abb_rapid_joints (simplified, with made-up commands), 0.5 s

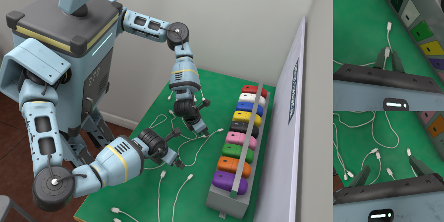R joints 70 56 -77 116 69 -54 -6, 434 -171 93, 23 45 -87, 90 -44 1, 110. L joints 101 0 -126 77 62 -70 126, 545 58 41, 45 31 -84, 57 -82 0, 20. Torso joints 487. Base. Camera 555 -798 917, -16 72 -67, 97 24 3
T_ROB_R: MoveAbsJ [70.4,55.9,-76.7,116.0,68.8,-54.3,-5.6], v10, fine, tool0;
T_ROB_R: g_MoveTo 110.0;
T_ROB_L: MoveAbsJ [101.4,0.4,-125.8,76.9,62.2,-70.5,126.2], v10, fine, tool0;
T_ROB_L: g_MoveTo 20.3;
Set_torso [487.0];
Set_base [0.0,0.0,0.0];

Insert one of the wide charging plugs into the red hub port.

T_ROB_R: MoveAbsJ [70.5,56.0,-76.6,116.1,68.8,-54.4,-5.6], v10, fine, tool0;
T_ROB_L: MoveAbsJ [99.5,1.0,-125.6,76.4,59.8,-69.9,125.7], v40, fine, tool0;
